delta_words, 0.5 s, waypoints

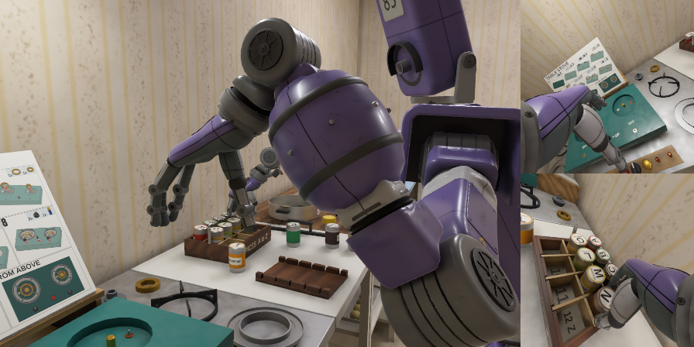R -64 376 1288, 0 100 -1, -98 -1 -21, 36, tips 15 12 124, 15 82 125, 7 44 66, -10 41 59. L -69 146 499, 0 100 0, 93 0 -36, 96, tips 15 12 123, 21 -106 124, 4 -106 125, -13 -107 122. Base. Camera 1292, 0 17 98, 100 1 0

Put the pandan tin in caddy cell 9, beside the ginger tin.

R right 2 up 9 tipaway 0 open 1t500499500i500501500m500500507r500499506 L right 0 B500500500
